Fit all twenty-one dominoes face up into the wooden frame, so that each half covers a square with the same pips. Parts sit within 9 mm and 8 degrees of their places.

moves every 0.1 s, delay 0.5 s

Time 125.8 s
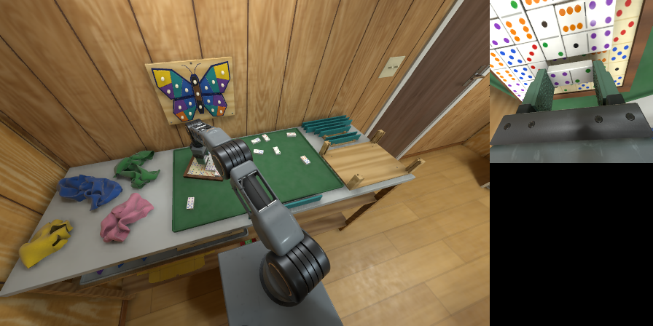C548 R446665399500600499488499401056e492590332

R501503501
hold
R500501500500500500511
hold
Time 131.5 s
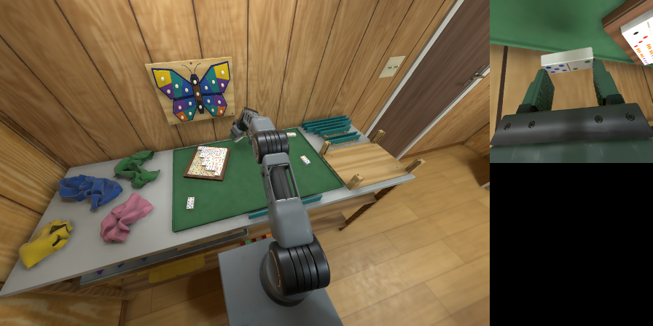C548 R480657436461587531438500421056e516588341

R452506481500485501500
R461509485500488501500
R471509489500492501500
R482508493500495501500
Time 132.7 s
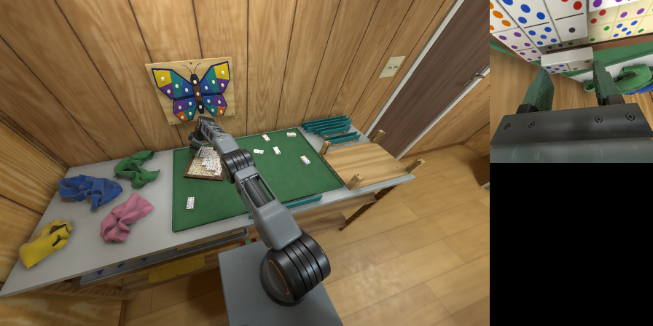C548 R429662415451587505488499401056e495607339

R501509501
R502506502
R502504501
R501503501
R500502500
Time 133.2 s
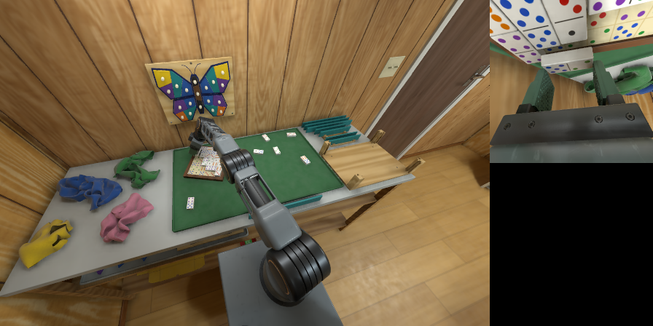C548 R429664416451587505488499401056e495608339

R500501500500499500511
hold
hold
hold
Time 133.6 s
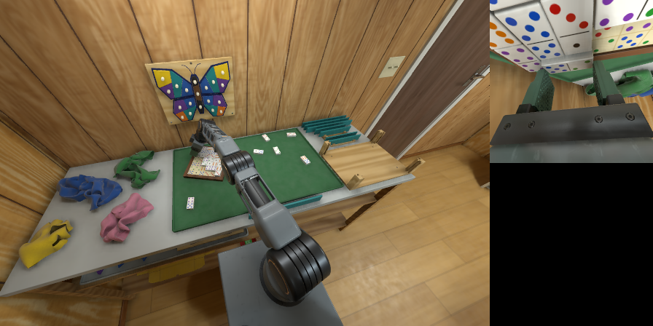C548 R430666416451587505488499401056e495610340

hold
hold
R500499500
R501495500
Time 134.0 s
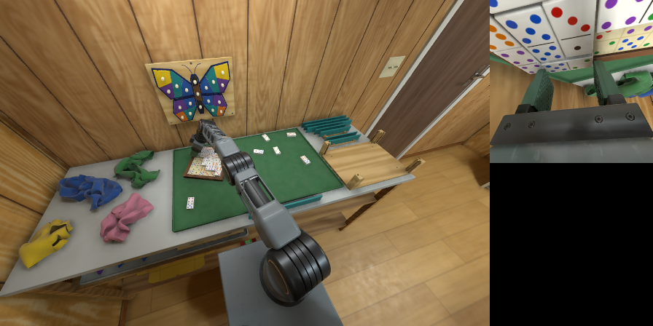C548 R430667416450587505489499401066e495611340

R502489501500501500475
R507484503500503500500
R515482506500504501500
R527487511501507501500
R538496515501511501500
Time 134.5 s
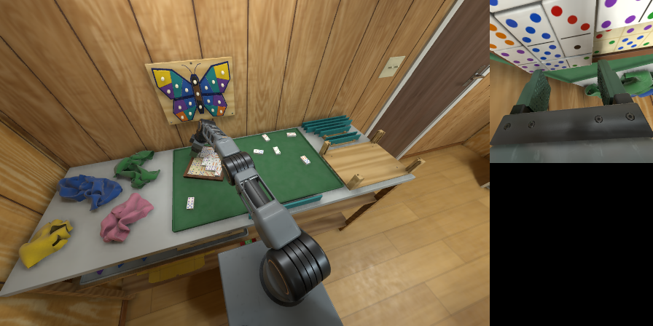C548 R430666416450587505488499401067e495611340

R547500519500513501500
R553500522500515501500
R556500523500516501500
R555499522501516502500
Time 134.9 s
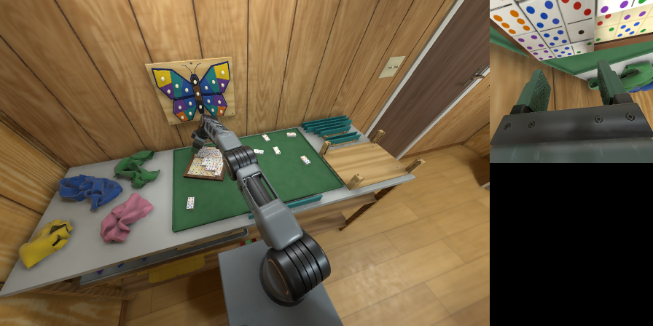C548 R437659419450586509482500402058e499600340

R555500523501516502500
R556500523501516501500
R556500523501516501500
R556499523501516501500
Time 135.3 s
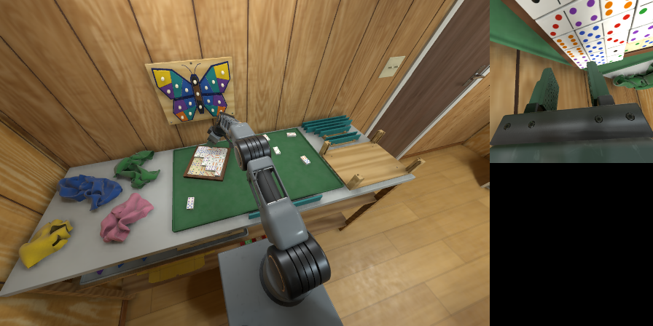C548 R459659428452585520460499408042e509591341

R555500523501516501500
R555500523501516501500
R555502523501516500500
R555503523501516500500
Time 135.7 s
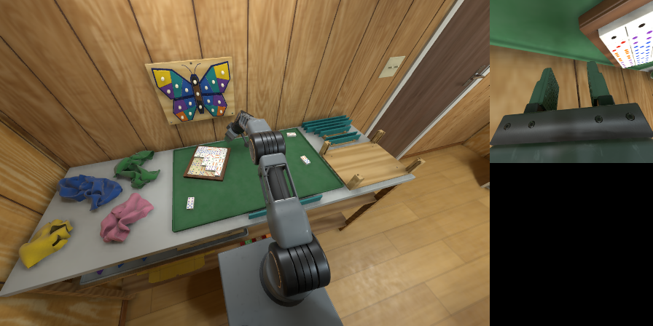C548 R484659438456584533439499421042e520589343

R550505521501515501500
R544506518502513501500
R535508514502510500500
R526509511501507500500
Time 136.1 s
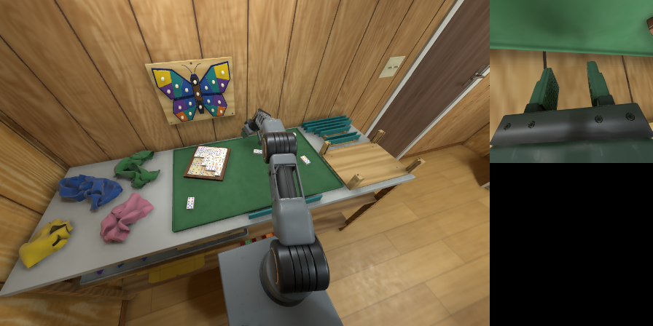C548 R505659447463583542424499435042e527591345

R516508507500505500500
R508506504
R503503502
hold
